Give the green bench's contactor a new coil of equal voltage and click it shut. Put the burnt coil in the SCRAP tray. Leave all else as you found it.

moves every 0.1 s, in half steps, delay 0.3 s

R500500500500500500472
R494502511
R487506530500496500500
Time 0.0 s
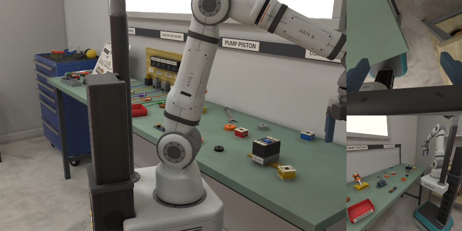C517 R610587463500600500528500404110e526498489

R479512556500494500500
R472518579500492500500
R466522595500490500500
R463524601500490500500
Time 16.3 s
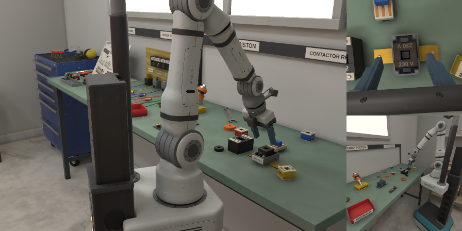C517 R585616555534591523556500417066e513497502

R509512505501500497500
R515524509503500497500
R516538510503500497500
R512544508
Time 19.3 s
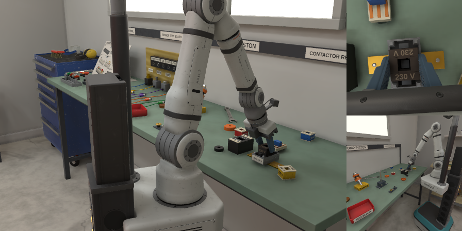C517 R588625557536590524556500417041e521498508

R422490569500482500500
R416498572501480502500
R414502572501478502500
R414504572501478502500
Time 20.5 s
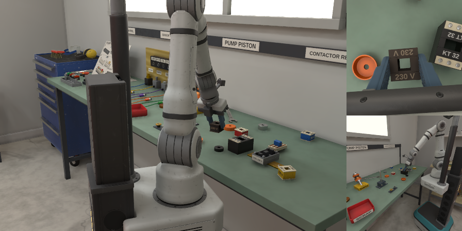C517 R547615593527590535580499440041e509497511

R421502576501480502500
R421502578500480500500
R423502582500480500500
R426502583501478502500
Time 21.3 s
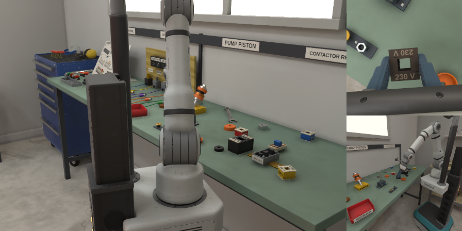C517 R510616629514590541595500469041e503503534

R436502587501480502500
R435500589502480499500
R434500590502480499500
R437502588501480502500
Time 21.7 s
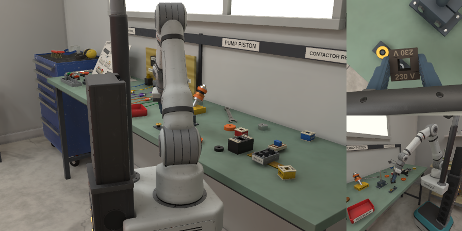C517 R494617648507590543599500484041e499511547

R437502588501480502500
R437500588500480500500
R434500587502480499500
R434502587503482501500
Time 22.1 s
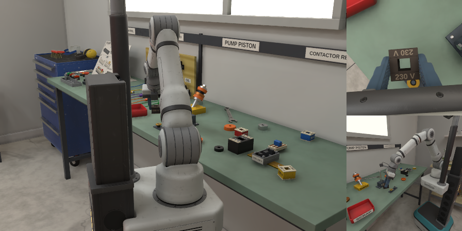C517 R480617667500590543600500499041e493521561

R439502583501482502500
R446502578501482502500
R459500559503488501500
R472498539502492499500
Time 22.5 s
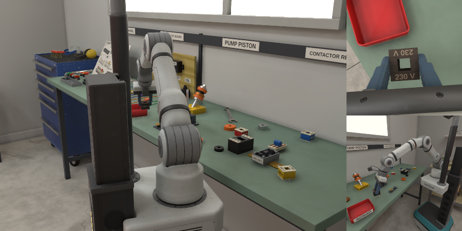C517 R466618687494590543599500514041e488537575

R487494519
R496498506
hold
hold
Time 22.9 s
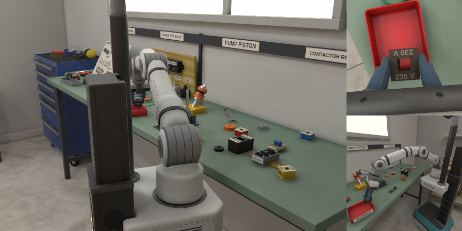C517 R457618699490590542597500524041e483555585

R494510511
R488524521
R486544522
R488550517501500502500
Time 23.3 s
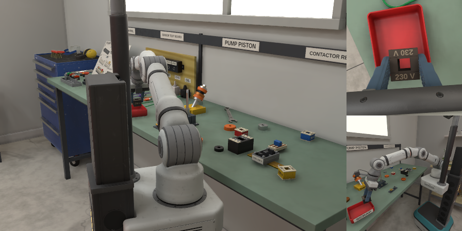C517 R456618700489590542597500525041e483557585

R494542507
R499530503
R500520500
R500518500
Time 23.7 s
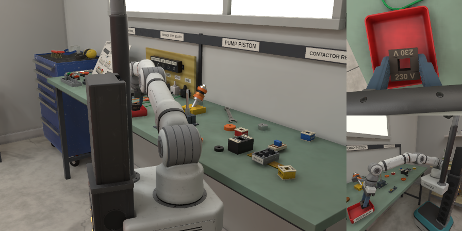C517 R454626704489590542597500525041e482569589

R500510500
hold
hold
R500500500500500500500
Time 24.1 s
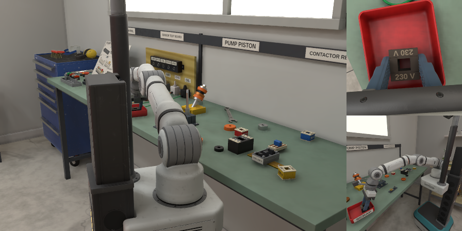C517 R453631705489590542597501525041e481571590

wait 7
R500500500500500500525
hold
hold
hold
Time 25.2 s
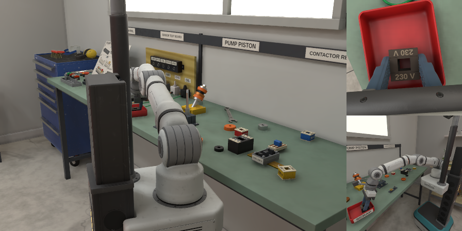C517 R453631705488590542597501525041e481571590

hold
hold
hold
hold
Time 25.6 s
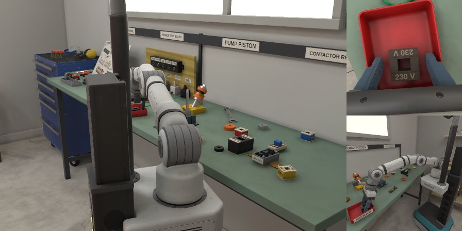C517 R453632705488590542597501525066e481571590

R500482500501500497500
R502464495501500497504
R516450473499506498500
R536450448496512500500
R552464427496518500500
R561488413493522499500
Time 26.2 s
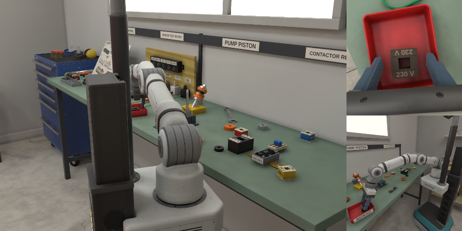C517 R454627704490590543597500524070e481569589

R564500405493522499500
R564500405493522499500
R564500405493524499500
R564502405491524500500
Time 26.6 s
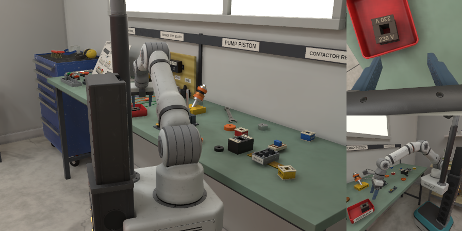C517 R465621688496591540599500510070e486543579

R564502405491524500500
R564500405491524500500
R564500405492522502500
R565500406492524502500
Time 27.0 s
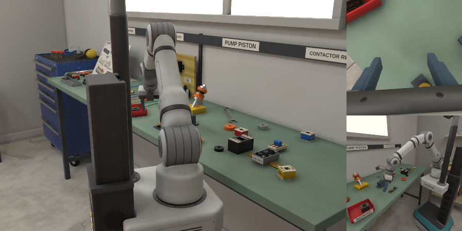C517 R479621667503593536600500492070e491526566

R565500406492524502500
R563500407494524501500
R566500408494524501500
R568500409492522502500
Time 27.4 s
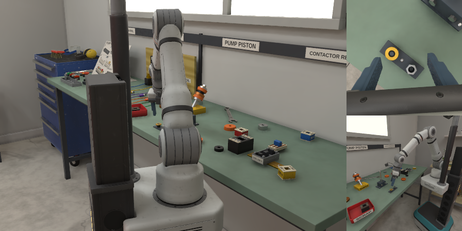C517 R493621646507595531597501475070e497514553

R569500411492522502500
R569500411492524502500
R570500413493524503500
R572500416493524503500
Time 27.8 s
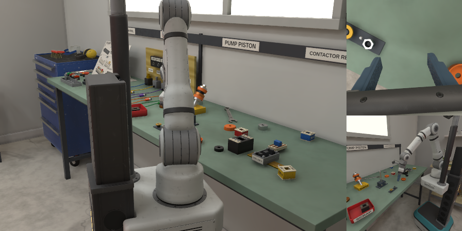C517 R507621626511596525591501459070e502507540

R573498416495524503500
R574498417495522503500
R574498417493522503500
R574500417493524503500
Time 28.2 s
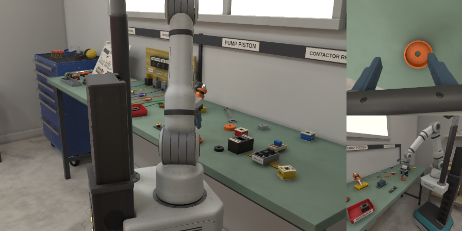C517 R522621607512598518582501443070e507502529

R574500417495524503500
R574498417495524503500
R575498419495524504500
R576500421495524504500
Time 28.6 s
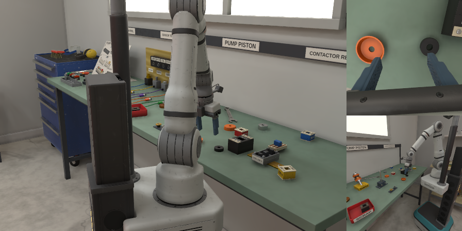C517 R538621588512598513571501429070e511499518

R575500419495522504500
R575500419495522504500
R577502418495524504500
R577502418495524504500
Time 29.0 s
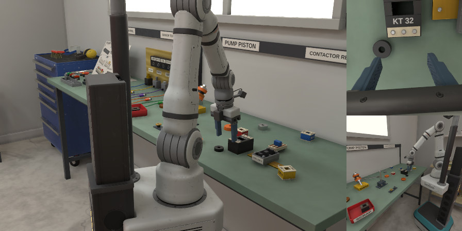C517 R554621570510599508557501418070e513497510

R575502419495524504500
R575502419495524504500
R576502421495522504500
R576502421496522506500
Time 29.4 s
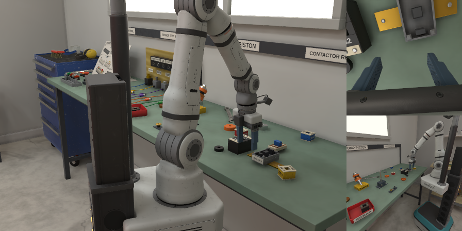C517 R571621552507600504542501409070e516497506

R575502424496522506500
R569502429497520503500
R553502447499516503500
R534500464499510503500
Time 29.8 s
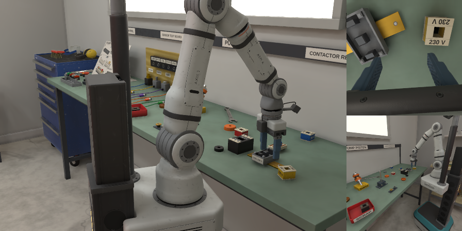C517 R586621534502600502525501403070e523498505

R518500483
R506500495497502499500
hold
hold
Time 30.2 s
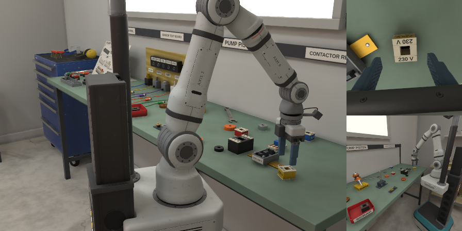C517 R596622524500600501515501401070e530500504

R503512501
R502528504
R502540504
R501544502
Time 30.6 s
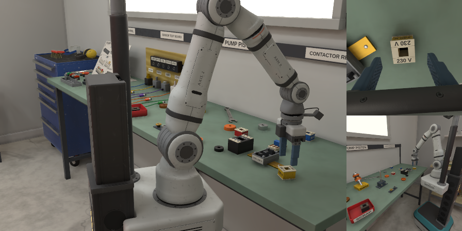C517 R596622524500600500515500401070e531500504

R500538500
R498528501
hold
R500502500
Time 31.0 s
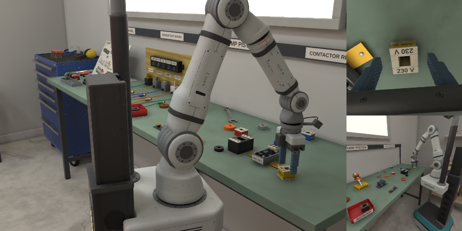C517 R597631524500600500515500401070e537502506

hold
R500500500500500500460
R500500500500500500460
R500500500500500500460
R500500500500500500460
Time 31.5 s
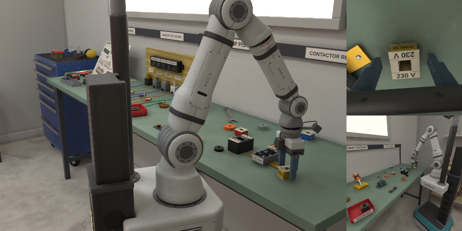C517 R596633524500600500515500401070e540503507

R500500500500500500460
R500500500500500500460
R500500500500500500490
R500500500500500500490
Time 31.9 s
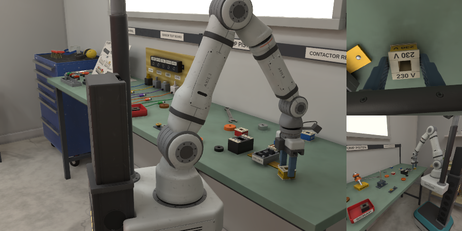C517 R597633524500600500515500401043e540503507

R500500500500500500490
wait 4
R500482500
R499464503500498500500
R493450519500492500500
R487446539500484500500
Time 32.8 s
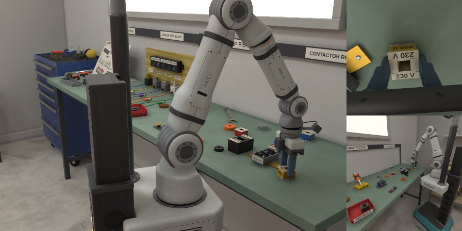C517 R596633524500600500515500401041e540503507

R479456560500476500500
R476470573501470502500
R475482580501468502500
R475490580500468500500
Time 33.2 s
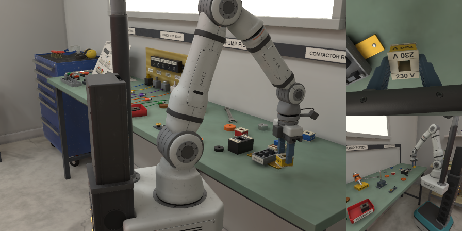C517 R595623530501600500523500403041e532500506

R476496573502470499500
R478500563503474501500
R485506544501482502500
R492510526500490500500
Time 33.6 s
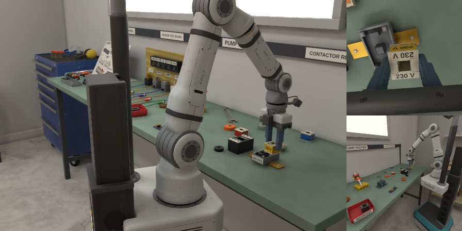C517 R589619547500600499546499411041e529500510

R496508511
hold
hold
hold
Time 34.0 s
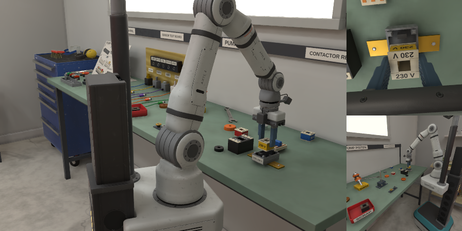C517 R586621556500600500556500417041e530501514

R502500499
R502504499
R500508500
R500510500
R500510500
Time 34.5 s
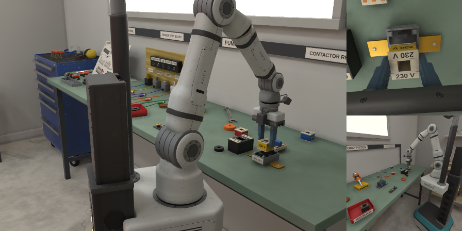C517 R586621556500600500556500417041e530501514

R502510499
R502510499
R500510500
R500510500
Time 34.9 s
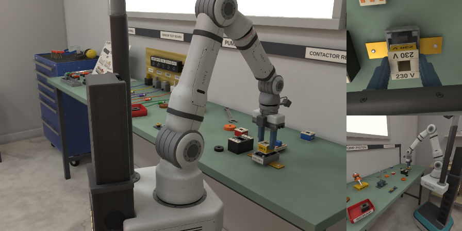C517 R587623556500600500556500417041e531502515

R500510500
R500510500
R498510501
R498510501
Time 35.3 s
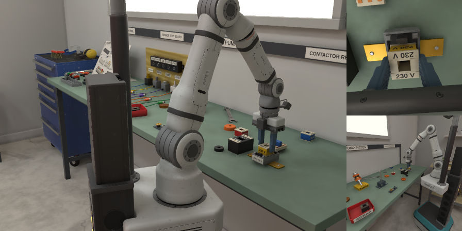C517 R587626556500600500556500417041e533502516

R500510500
R499510498
R499512498
R500500500
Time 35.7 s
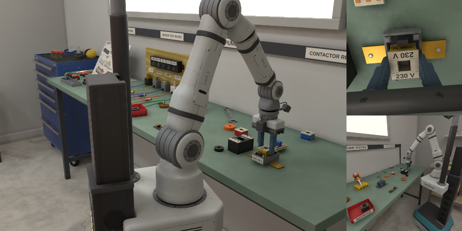C517 R587628556500600500556500417041e534503518

hold
hold
hold
hold
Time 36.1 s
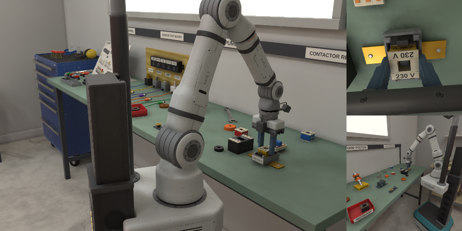C517 R587628556500600500556500417041e534503518

hold
R499500498500500500529
hold
hold
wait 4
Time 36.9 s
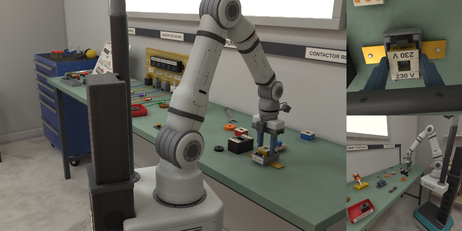C517 R587628556500600500556500417051e534503518

hold
R500482500
R503462503
R515450519
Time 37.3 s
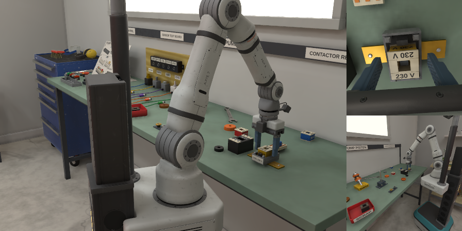C517 R587628556500600500556500417070e534503518

R529454539501500502496
R544478561
R554502574
R556512578
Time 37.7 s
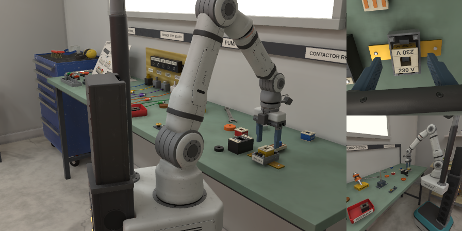C517 R589620559500600500556500417070e532502516

R550512571
R537508551
R524506533
R512502517
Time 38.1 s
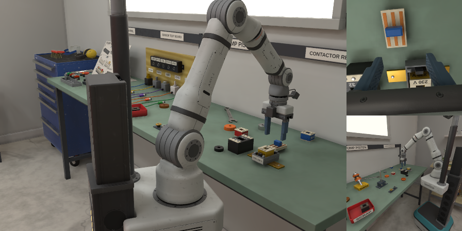C517 R600620574499600500556500417066e540507525

hold
hold
R499500498
R499502498
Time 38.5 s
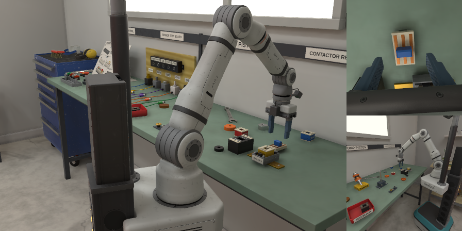C517 R605621580499600500556501417066e546511530

R500514500
R500530500499500498500
R498544501
R498548501
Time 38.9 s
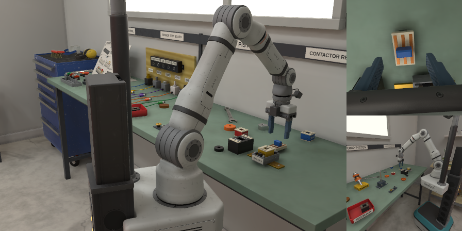C517 R605622580500600501556501417066e546511530

R499542498
R499532498
R500516500
hold
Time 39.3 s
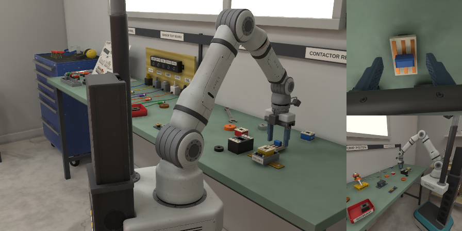C517 R605631580500600500556500417066e548514533

hold
R499498498500500500460
R500500500500500500460
R500500500500500500460
R500500500500500500460
